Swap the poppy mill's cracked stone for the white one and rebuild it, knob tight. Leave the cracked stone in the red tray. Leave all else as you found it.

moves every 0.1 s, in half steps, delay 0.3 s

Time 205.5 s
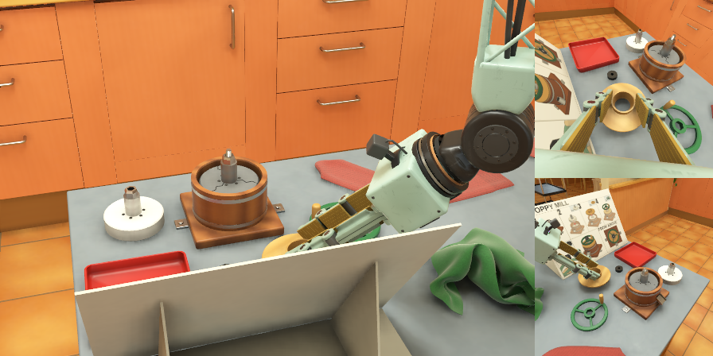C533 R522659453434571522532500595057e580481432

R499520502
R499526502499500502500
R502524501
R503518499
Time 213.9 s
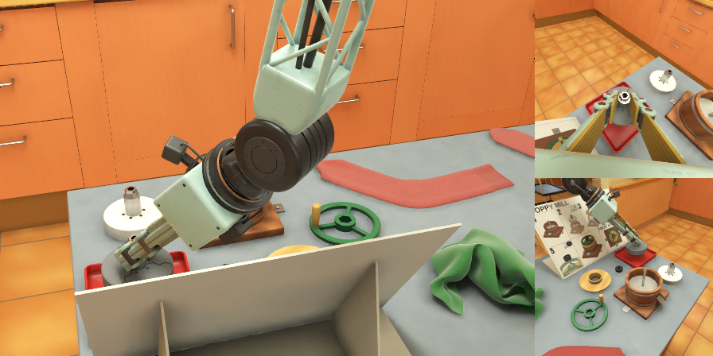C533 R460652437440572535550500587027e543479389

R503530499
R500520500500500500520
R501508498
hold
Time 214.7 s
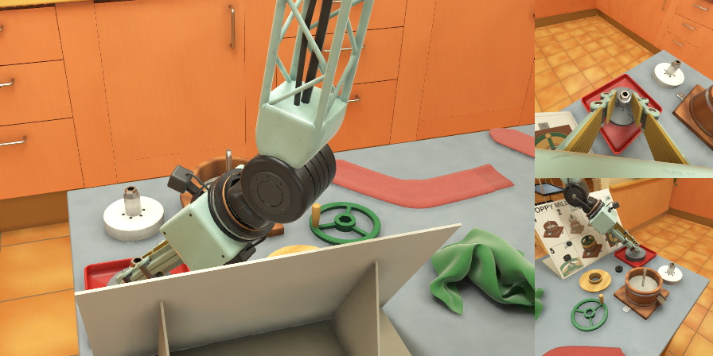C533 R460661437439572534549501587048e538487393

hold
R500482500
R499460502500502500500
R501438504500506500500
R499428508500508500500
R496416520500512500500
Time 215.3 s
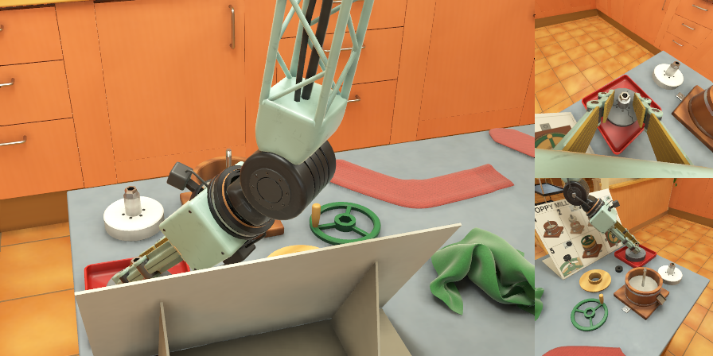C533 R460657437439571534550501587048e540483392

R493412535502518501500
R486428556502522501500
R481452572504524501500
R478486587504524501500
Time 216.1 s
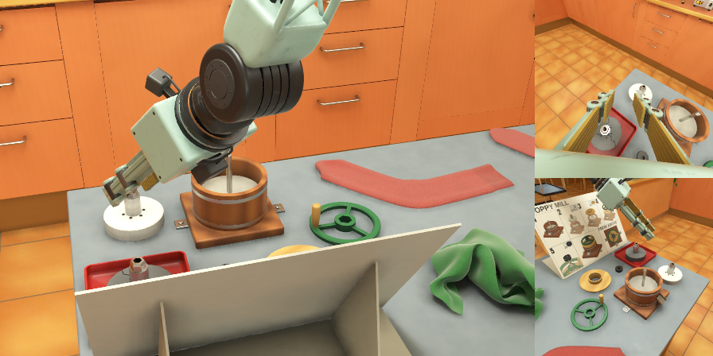C533 R455635459449570549570501571048e549473388

R483546577508520502500
R486538563505516504500
R490530551505512504500
R492522537
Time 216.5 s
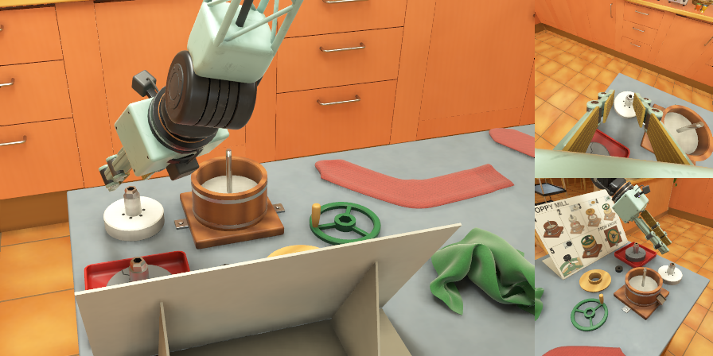C533 R450643477457568559581501559048e540485395

R493516527504504501500
R497506516
R499502504502502501500
hold
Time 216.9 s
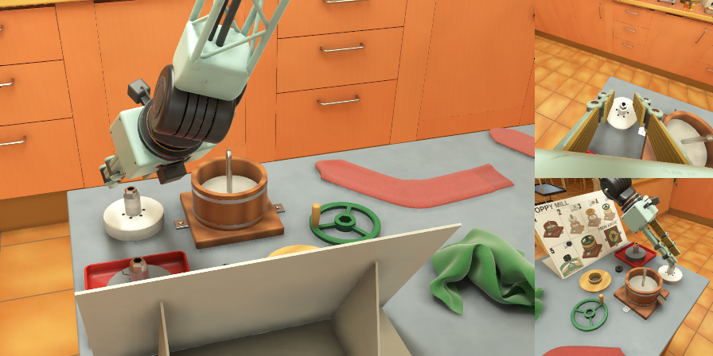C533 R448648486459567562584501554048e537493399

hold
hold
hold
R500514500
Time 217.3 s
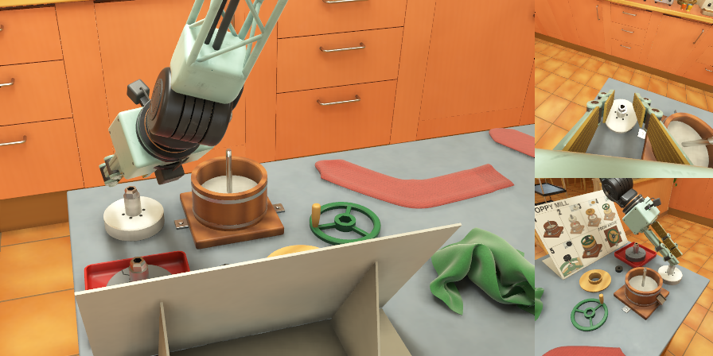C533 R448648487460566563585501553048e536493399

R500528500501502498500
R497542501
R498544499
R500544500
R500536500
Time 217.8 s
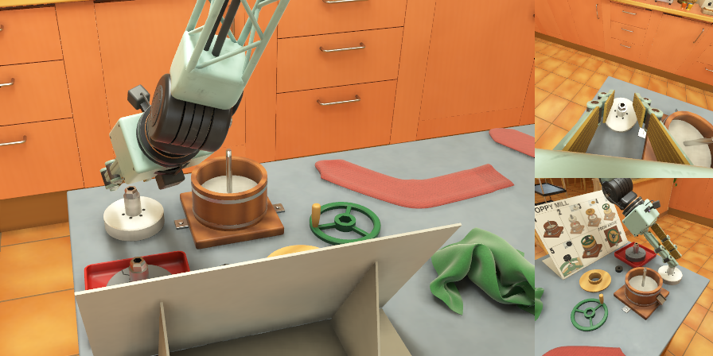C533 R447653487461566564585500552048e534497400

R500526500
R500518500
R500508500
hold
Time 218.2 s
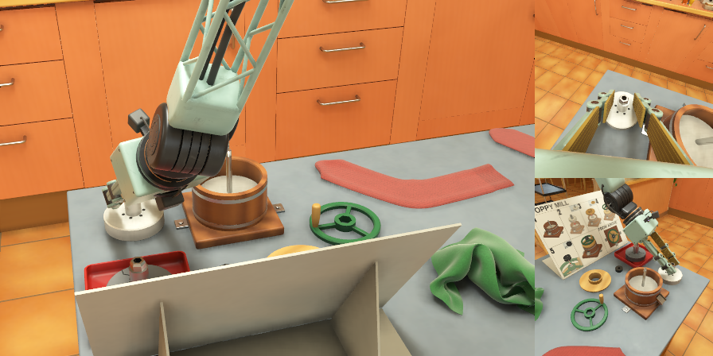C533 R447661487461566564585500552048e531503402

hold
R500500500500500500467
hold
hold
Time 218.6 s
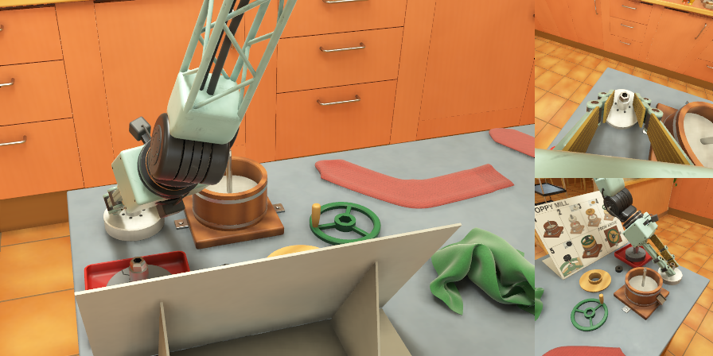C533 R447663487461566564585500552048e530504402

hold
hold
hold
hold
hold
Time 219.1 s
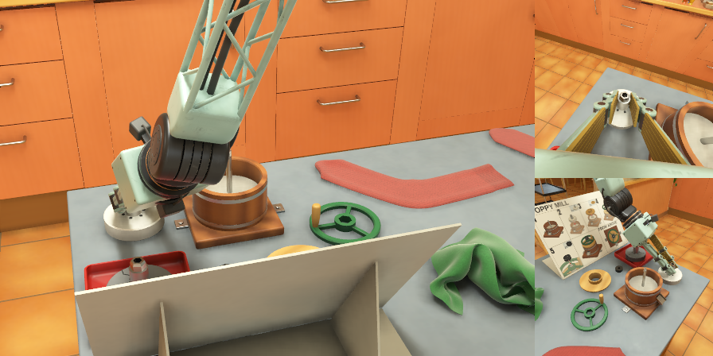C533 R447663487461566564585500552027e530504402

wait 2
R500482500
R502462501500498500500
R510434501500496500500
R523416501498494499500
R537406504500492500500
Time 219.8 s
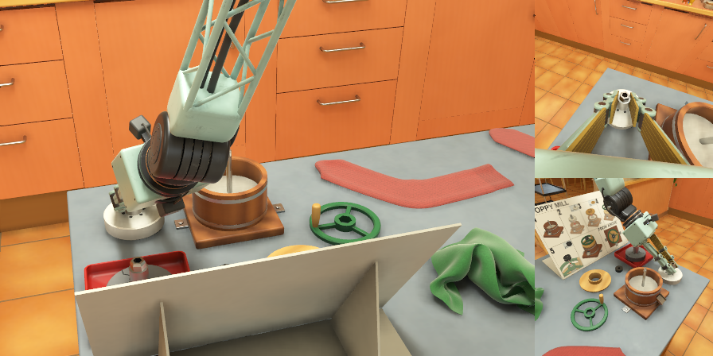C533 R447660487460566564585500553027e532501402

R548402507500490500500
R558410510500488500500
R566414511500488500500
R574420512500490500500
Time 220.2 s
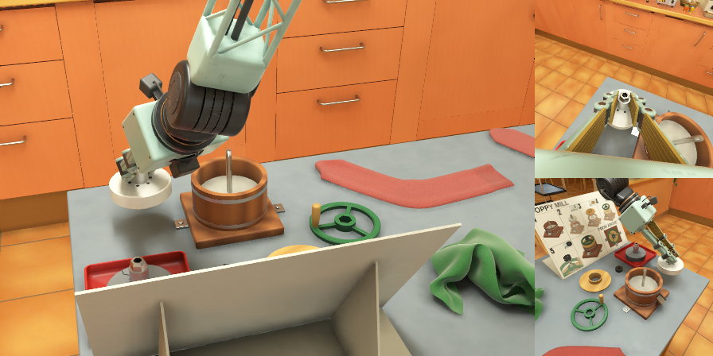C533 R454641488457566561582500558027e544485400

R582428514500492500500
R584444513502494501500
R582462514502496501500
R574484512
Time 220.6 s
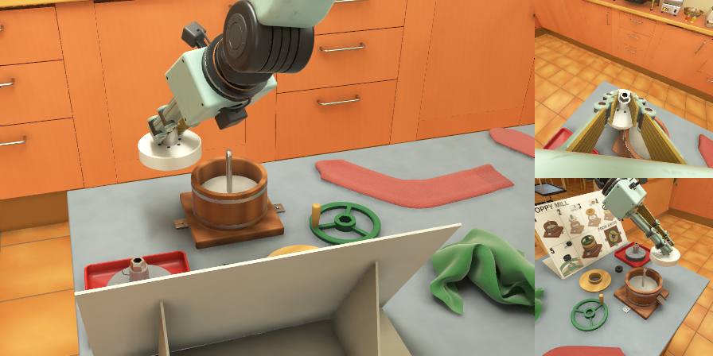C533 R470625490452567557577501564027e561470401

R564500510501500498500
R546510509
R532514506
R514508502
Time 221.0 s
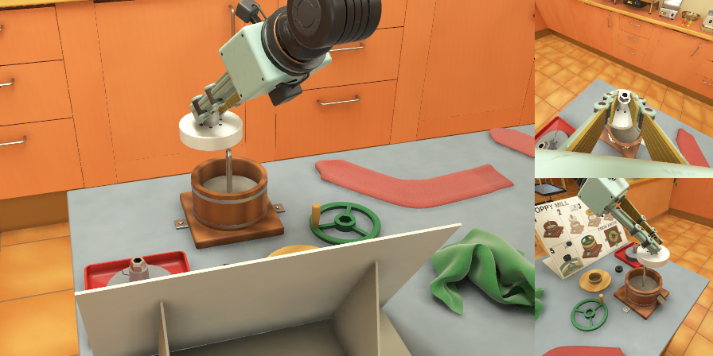C533 R486621492450566556575501566027e572464403

hold
hold
hold
hold
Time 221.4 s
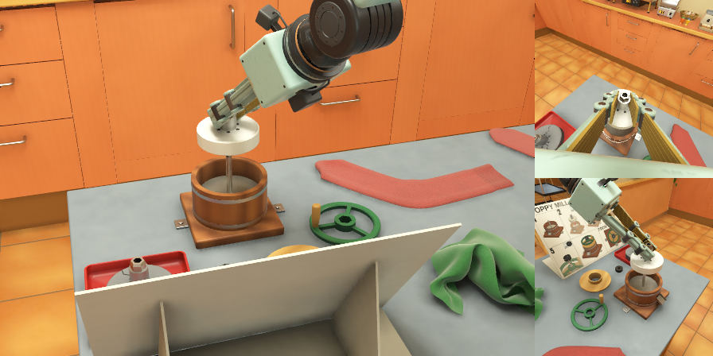C533 R490623493450566556575500566027e573464405

hold
R503498499
R503502499
R501506498
R500508500
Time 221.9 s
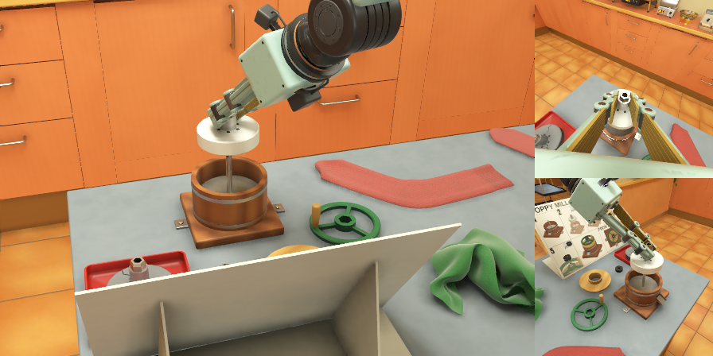C533 R490623493451566556575500566027e573464405

R503508499
R503506499
R501506498
R501508498
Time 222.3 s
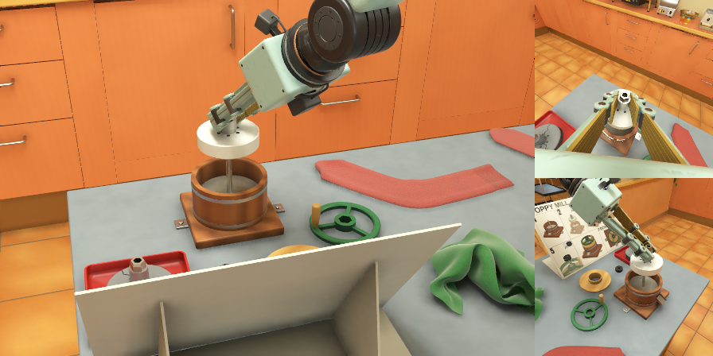C533 R490625493451566556575500566027e572466406

R500506500
R502506501
R503506499
R501506498
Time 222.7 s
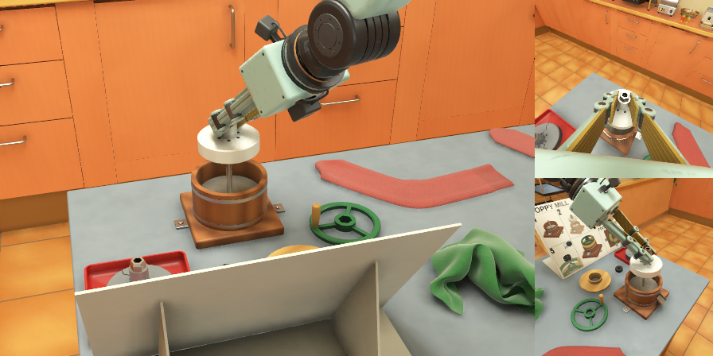C533 R490627493450566556575500566027e571467407

R501504498
hold
hold
hold
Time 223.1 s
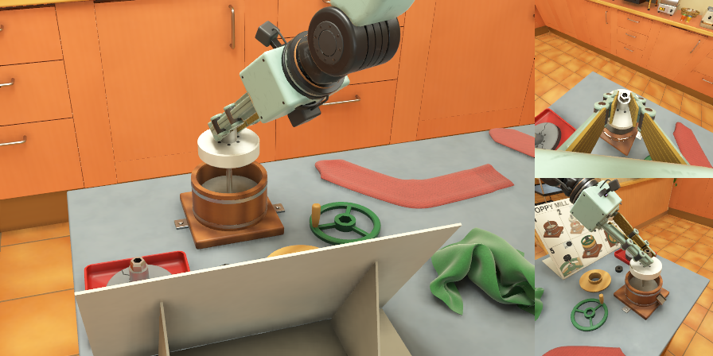C533 R490630493450566556575500566027e570468408

hold
R501512498
R501530498
R500550500
R503558499
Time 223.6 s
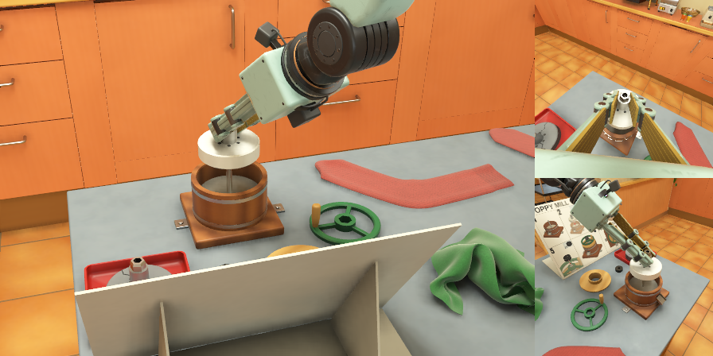C533 R490630493450566556575500566027e569469408

R501558498
R501552498
R501538498
R500524500500500500521
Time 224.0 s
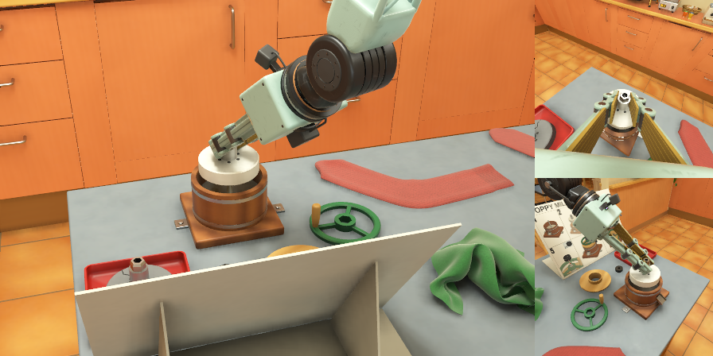C533 R490641493450566557575500566027e563478414

R503510499
hold
R503500499498500499500
R500502500
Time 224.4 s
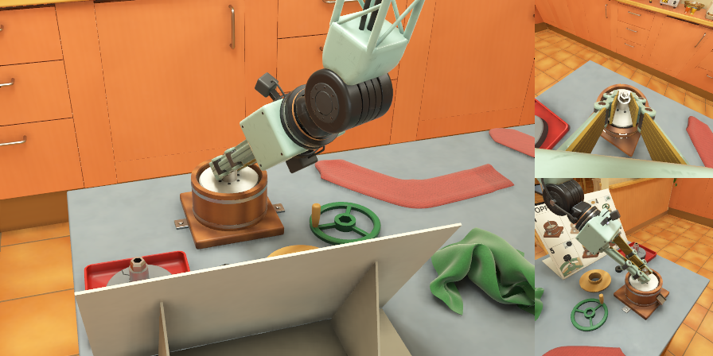C533 R489649493450565557575500566034e560482417

hold
hold
hold
R500482500
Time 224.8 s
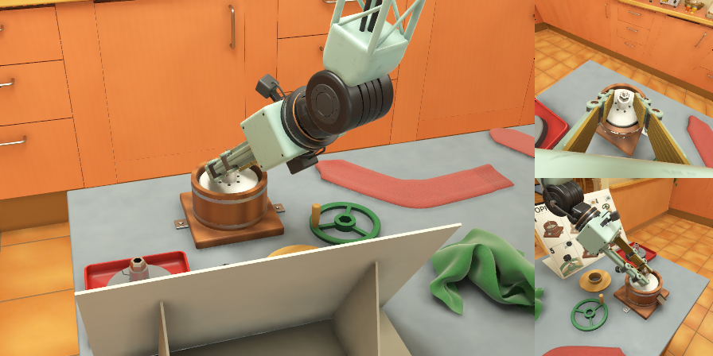C533 R490649493450566556575500566048e561482417

R501464498500498500500
R510454489499494497500
R520458477499490497500
R532474460497484497500
R543496447497478497510
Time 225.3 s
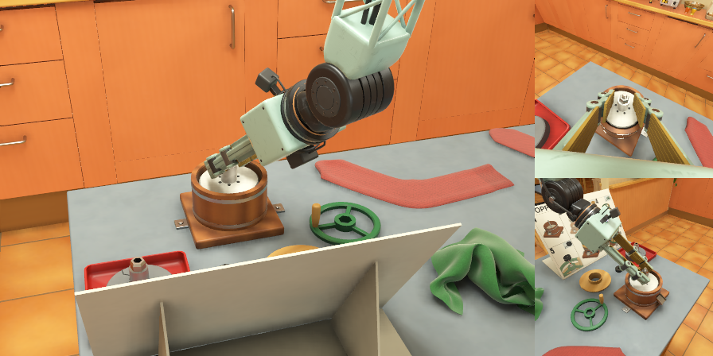C533 R490644492450566556574500567048e564477414

R553522435497474497500
R558534426495468496520
R560542425495466496500
R560544427495466496508
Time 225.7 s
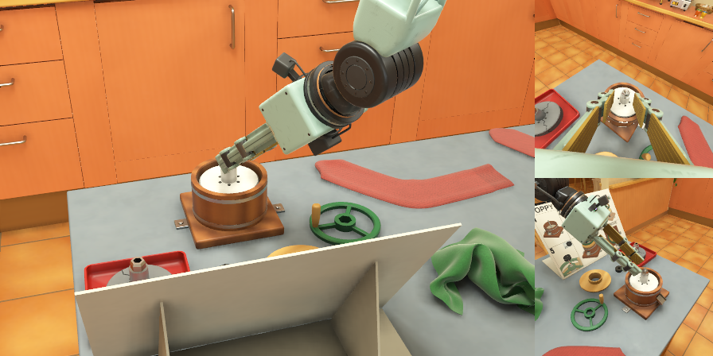C533 R498640483445568549566499576055e572471414

R555542429494468498500
R550538436494472500500
R543530445494478500500
R536522453496482501500
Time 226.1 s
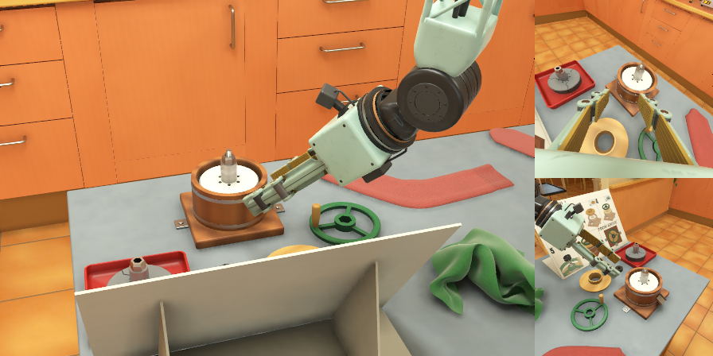C533 R511649467438570535547497588075e577473421

R529512463496488501500
R521508475496492499500
R509504484
hold
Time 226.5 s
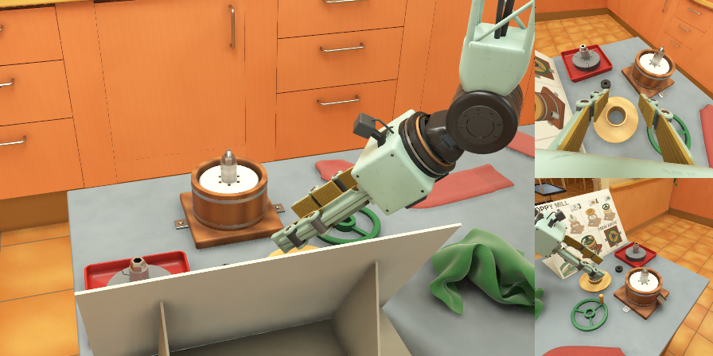C533 R520654456434571525534499594075e581476428

hold
hold
R501516503
R501534503497498501500
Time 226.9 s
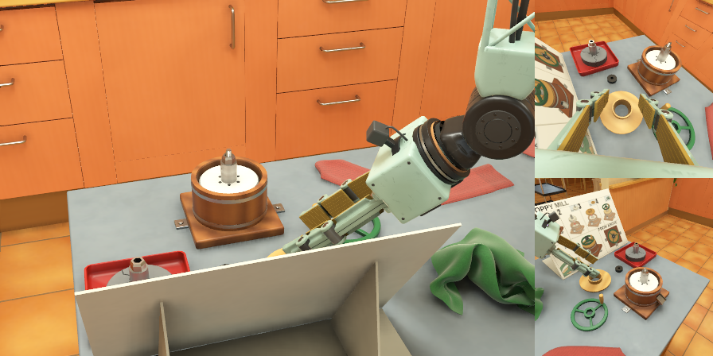C533 R522655453434571523532500595075e582476428

R501546503
R500544500500500500500
R501536498
R500524500
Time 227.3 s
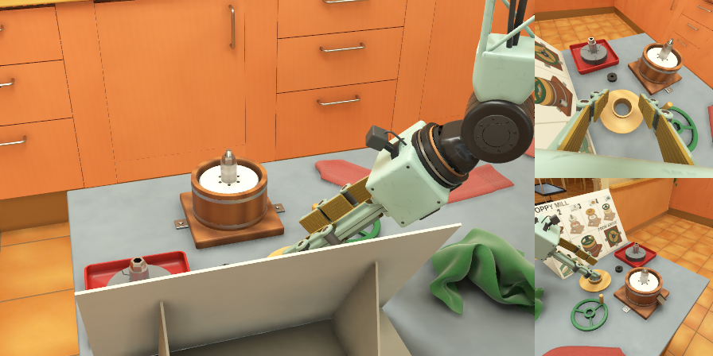C533 R522659454433572521531501595075e580482433

R502510501
hold
hold
R500500500500500500470
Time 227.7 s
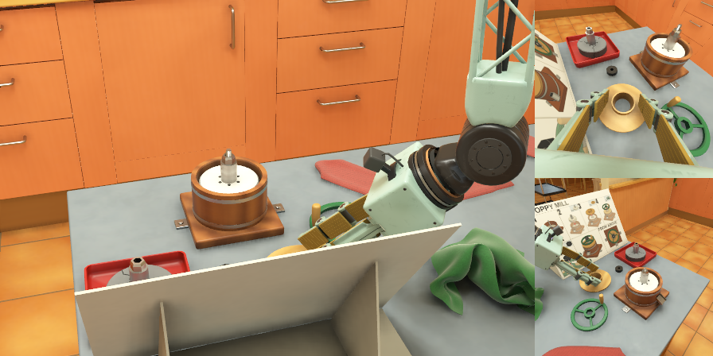C533 R522666454433572521531501595075e578487436

hold
hold
hold
hold
hold
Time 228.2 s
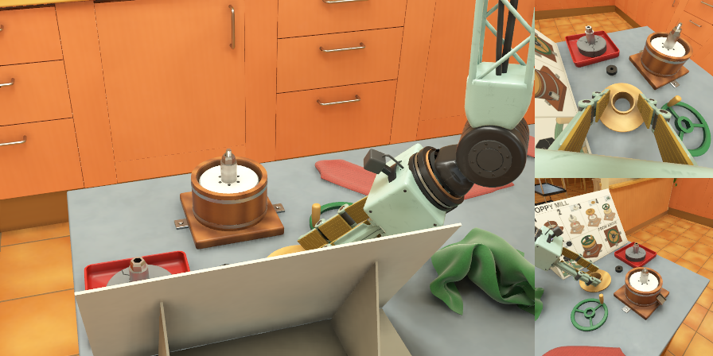C533 R522666454434572521531501595058e578487436

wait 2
R500484500
R500464500500502500500
R497444503500506500500
R490430511501510498500
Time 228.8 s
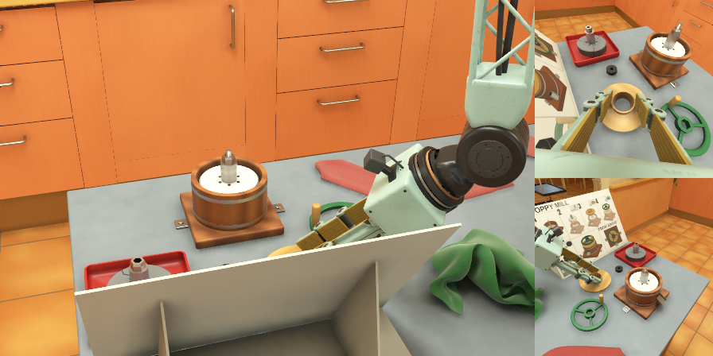C533 R522665454433571522531501595057e578486436

R482420524499514497500
R474412534499518497500
R465418541501520498500
R459422550503522499500
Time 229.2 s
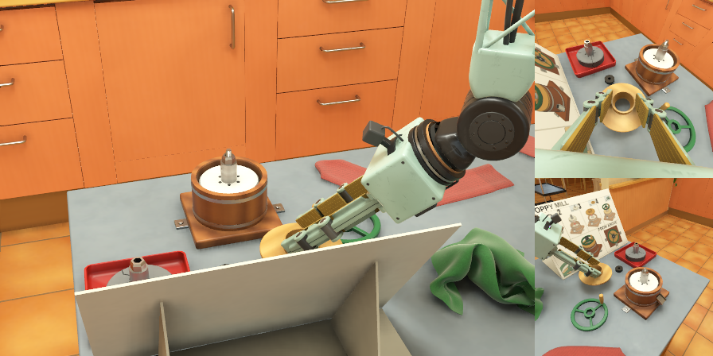C533 R520651456435572526538501593057e582473424

R452432558502524501500
R448440563502526501500
R445450566502524501500
R442458567504524501500
